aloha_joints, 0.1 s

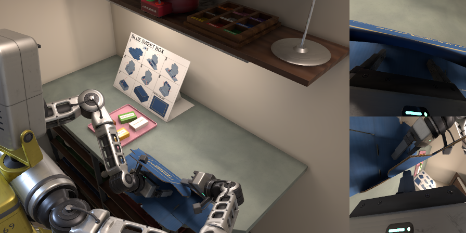R joints 85 63 -103 86 -24 64 -28, 450 -204 100, -4 88 -47, -37 42 83, 0. L joints 92 -12 -120 99 -137 84 -54, 423 -92 18, 75 1 -67, 1 -100 -1, 110. Torso joints 330. Base. Camera -79 -704 983, 54 56 -63, 72 -69 0
[1.614, -0.211, -2.100, 1.724, -2.383, 1.467, -0.938, 1.00, 1.484, 1.103, -1.801, 1.505, -0.424, 1.117, -0.481, 0.00, 0.330, 0.000, 0.000, 0.000]

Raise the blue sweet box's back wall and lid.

[1.609, -0.196, -2.108, 1.723, -2.379, 1.433, -0.947, 1.00, 1.470, 1.125, -1.806, 1.539, -0.429, 1.104, -0.491, 0.00, 0.329, 0.000, 0.000, 0.000]
